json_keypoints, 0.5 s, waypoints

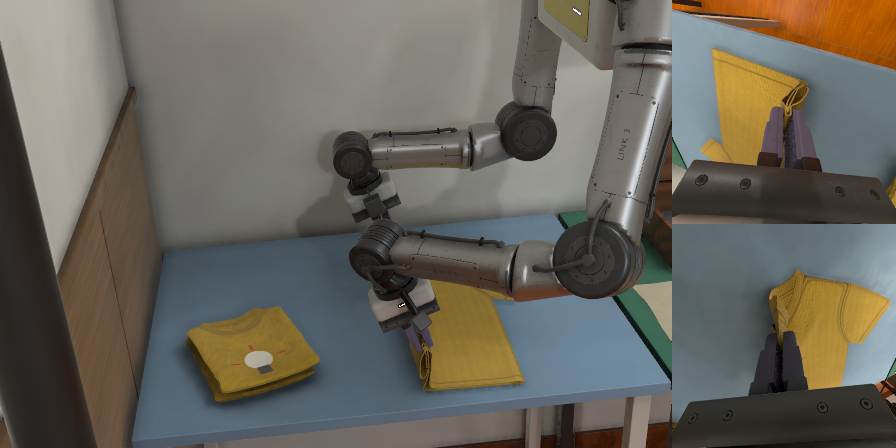R 356 -203 98, -35 0 -94, -94 0 35, 4. L 356 178 98, -34 0 -94, 94 0 -34, 7. Base. Camera 544 1344 907, -5 -89 -45, -99 9 -7
{"right": {"points": [397.5, -203.4, 210.0, 366.9, -203.1, 93.4, 344.4, -203.2, 101.7]}, "left": {"points": [396.3, 178.1, 211.2, 368.3, 178.2, 93.7, 342.7, 178.3, 103.0]}, "base": [0.0, 0.0, 0.000]}

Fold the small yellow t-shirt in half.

{"right": {"points": [434.1, -203.3, 171.4, 387.9, -203.6, 60.1, 369.3, -203.6, 69.8]}, "left": {"points": [434.2, 177.7, 172.8, 389.4, 178.2, 60.9, 369.7, 178.3, 71.0]}, "base": [-0.1, 0.0, 0.000]}
